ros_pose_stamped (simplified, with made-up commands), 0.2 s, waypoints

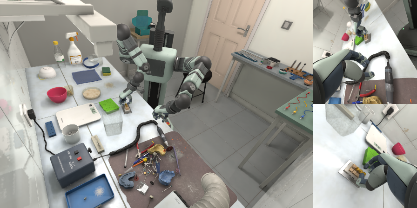R 401 -126 33, 5 10 -99, 51 -86 -6, 7, tips 14 25 91, 15 54 92, 5 36 61, -8 34 55. L 554 113 114, 0 0 -100, 35 94 0, 24, tips 12 -21 105, 20 -58 105, 5 -58 105, -8 -34 55. Base. Camera 1197 128 728, -78 -6 -62, -16 98 11
right_pose: {position: {x: 0.4005, y: -0.1256, z: 0.0331}, orientation: {x: -0.963, y: -0.261, z: -0.038, w: 0.043}}
right_gripper: {position: 0.0073}
right_thumb: {thumb_x: 0.0142, thumb_y: 0.0251, thumb_z: 0.0905}
right_index: {index_x: 0.0146, index_y: 0.0539, index_z: 0.0919}
right_middle: {middle_x: 0.0052, middle_y: 0.0360, middle_z: 0.0614}
right_ring: {ring_x: -0.0083, ring_y: 0.0338, ring_z: 0.0550}
left_pose: {position: {x: 0.5539, y: 0.1127, z: 0.1145}, orientation: {x: -0.176, y: -0.984, z: 0.002, w: 0.000}}
left_gripper: {position: 0.0242}
left_thumb: {thumb_x: 0.0122, thumb_y: -0.0210, thumb_z: 0.1047}
left_index: {index_x: 0.0201, index_y: -0.0576, index_z: 0.1052}
left_middle: {middle_x: 0.0054, middle_y: -0.0579, middle_z: 0.1055}
left_ring: {ring_x: -0.0084, ring_y: -0.0338, ring_z: 0.0551}
base: {forward: 0.0000, left: 0.0000, turn_left: 0.000}

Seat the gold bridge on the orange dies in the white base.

right_pose: {position: {x: 0.4020, y: -0.1231, z: 0.0388}, orientation: {x: -0.965, y: -0.262, z: -0.012, w: 0.011}}
right_gripper: {position: 0.0070}
right_thumb: {thumb_x: 0.0142, thumb_y: 0.0246, thumb_z: 0.0906}
right_index: {index_x: 0.0147, index_y: 0.0531, index_z: 0.0918}
right_middle: {middle_x: 0.0051, middle_y: 0.0361, middle_z: 0.0620}
right_ring: {ring_x: -0.0082, ring_y: 0.0337, ring_z: 0.0550}
left_pose: {position: {x: 0.5539, y: 0.1128, z: 0.1144}, orientation: {x: -0.176, y: -0.984, z: 0.002, w: 0.000}}
left_gripper: {position: 0.0241}
left_thumb: {thumb_x: 0.0121, thumb_y: -0.0211, thumb_z: 0.1047}
left_index: {index_x: 0.0202, index_y: -0.0584, index_z: 0.1052}
left_middle: {middle_x: 0.0054, middle_y: -0.0578, middle_z: 0.1054}
left_ring: {ring_x: -0.0084, ring_y: -0.0338, ring_z: 0.0549}
base: {forward: -0.0002, left: -0.0002, turn_left: 0.000}
